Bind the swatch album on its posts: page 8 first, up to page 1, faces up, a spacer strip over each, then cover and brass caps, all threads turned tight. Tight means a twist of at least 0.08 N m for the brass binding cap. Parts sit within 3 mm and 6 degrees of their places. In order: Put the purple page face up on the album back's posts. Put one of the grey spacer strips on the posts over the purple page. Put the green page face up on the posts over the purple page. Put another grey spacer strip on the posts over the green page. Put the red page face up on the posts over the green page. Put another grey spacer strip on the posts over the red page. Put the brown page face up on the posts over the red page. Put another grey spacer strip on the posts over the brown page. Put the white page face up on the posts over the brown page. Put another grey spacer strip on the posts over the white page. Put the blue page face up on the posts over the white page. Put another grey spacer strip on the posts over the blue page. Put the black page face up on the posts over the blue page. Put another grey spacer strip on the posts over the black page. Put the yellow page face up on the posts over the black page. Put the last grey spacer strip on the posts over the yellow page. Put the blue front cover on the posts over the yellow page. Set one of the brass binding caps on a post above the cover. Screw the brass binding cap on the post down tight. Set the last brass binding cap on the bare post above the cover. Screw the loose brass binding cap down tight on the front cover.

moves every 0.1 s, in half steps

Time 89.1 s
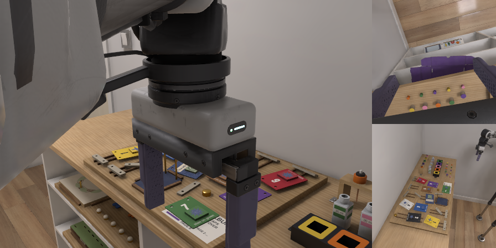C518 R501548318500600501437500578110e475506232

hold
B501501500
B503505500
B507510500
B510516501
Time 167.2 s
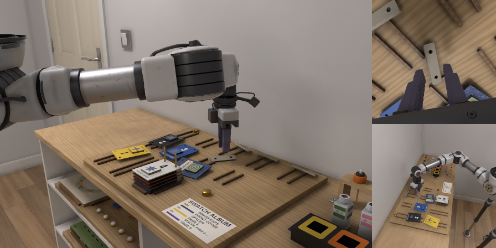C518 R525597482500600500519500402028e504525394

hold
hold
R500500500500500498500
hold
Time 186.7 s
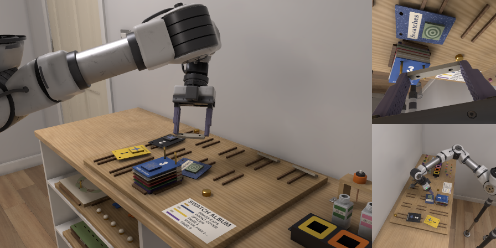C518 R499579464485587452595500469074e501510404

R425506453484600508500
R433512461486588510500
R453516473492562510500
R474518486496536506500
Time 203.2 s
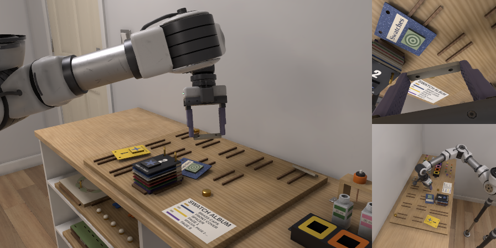C518 R510580463502594466600500505074e502512392

R407498468484606504500
R411502472486602506500
R414510476488596508500
R432516483490576510500
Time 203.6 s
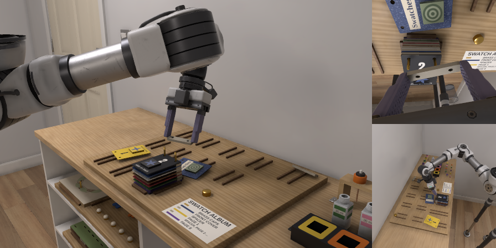C518 R492580457474590465580499440074e501511388

R456518491494548508500
R480514498498524504500
R494508500
hold
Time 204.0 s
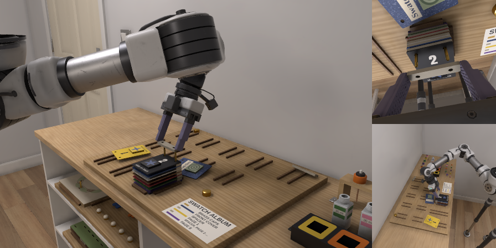C518 R486583456464588470564500423074e501513384

hold
R500500502500500500500
R502504504500502500500
R506506504
R506506504
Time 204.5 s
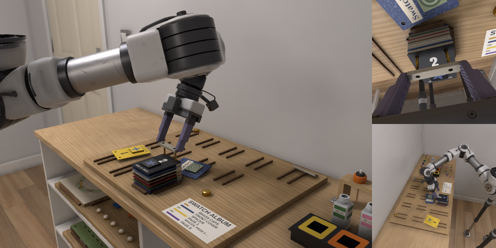C518 R487584456464588470563500423074e501513384

R504504504
R502506502
R502508500
R500510500
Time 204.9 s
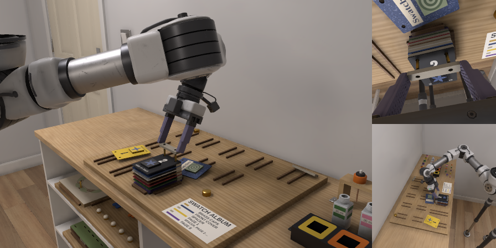C518 R487585457464588470563500423074e501514385

R500512500
R500512500
R500512500
R500510500
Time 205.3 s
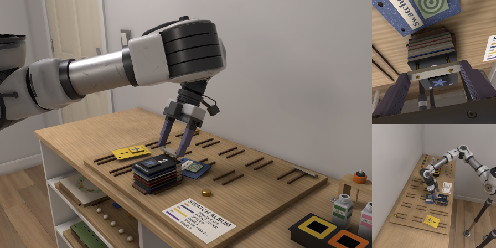C518 R487587457464588470563500423074e502515385

hold
R500502500
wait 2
R500508500
R500514500
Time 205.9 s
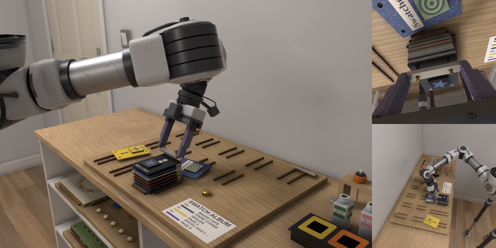C518 R487588457464588470563500423074e502516385

R500516500
R500512500500500500510
R500508500500500500509
hold
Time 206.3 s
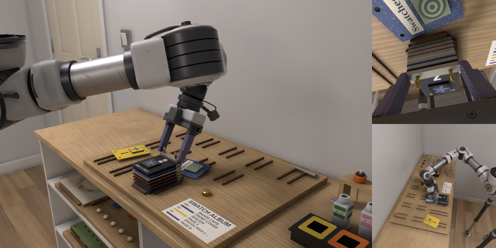C518 R487591457464588470563500423074e502517386

hold
hold
hold
R500496500
R500476500
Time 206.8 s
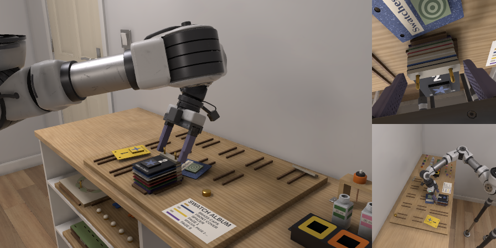C518 R487591457464588470563500423084e502517386

R500456500
R500442500
R498444504500496498500
R490464520504482496500
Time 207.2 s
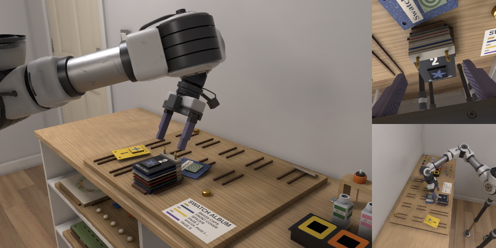C518 R487581457464589470564500423083e501512385

R477490538510464492500
R465510561516442488500
R456518581522426484467
R448530593526416486500
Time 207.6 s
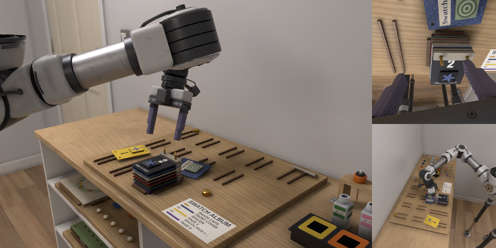C518 R481581468482594470587500451083e501511396

R444542597530412491500
R444552597532412495500
R442552599532414499500
R444546593530420505500
